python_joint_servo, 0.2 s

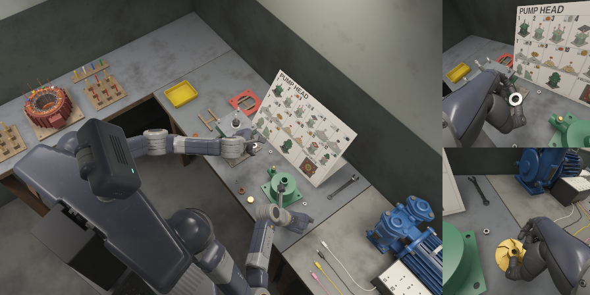R joints 87 45 -108 98 2 -69 107, 470 -381 33, 32 13 -94, 37 -93 0, 23, tips 16 21 106, 17 73 108, 6 44 74, -9 40 66, -21 39 59. L joints -13 57 -57 71 5 -93 106, 565 -106 184, 23 -30 -93, -80 -60 0, 11, tips 18 -28 107, 18 -64 108, 6 -43 64, -10 -41 58, -21 -41 52. Torso joints 574. Base. Camera -111 -495 1466, 40 33 -86, 59 -81 -3
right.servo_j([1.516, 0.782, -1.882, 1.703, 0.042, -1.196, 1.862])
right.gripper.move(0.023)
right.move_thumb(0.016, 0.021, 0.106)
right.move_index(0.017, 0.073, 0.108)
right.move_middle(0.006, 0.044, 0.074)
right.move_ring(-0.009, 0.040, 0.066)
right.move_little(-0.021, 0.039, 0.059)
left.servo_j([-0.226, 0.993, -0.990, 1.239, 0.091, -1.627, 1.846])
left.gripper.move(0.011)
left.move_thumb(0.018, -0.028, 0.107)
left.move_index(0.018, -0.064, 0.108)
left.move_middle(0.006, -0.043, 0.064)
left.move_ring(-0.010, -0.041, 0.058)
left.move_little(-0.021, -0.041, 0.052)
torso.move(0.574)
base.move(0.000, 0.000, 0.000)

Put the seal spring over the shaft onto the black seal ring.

right.move_index(0.017, 0.073, 0.107)
right.move_ring(-0.010, 0.040, 0.066)
left.servo_j([-0.089, 0.970, -0.992, 1.432, 0.152, -1.632, 1.666])
left.gripper.move(0.000)
left.move_thumb(0.018, -0.034, 0.103)
left.move_index(0.020, -0.054, 0.103)
left.move_middle(0.006, -0.044, 0.063)
left.move_ring(-0.011, -0.042, 0.057)
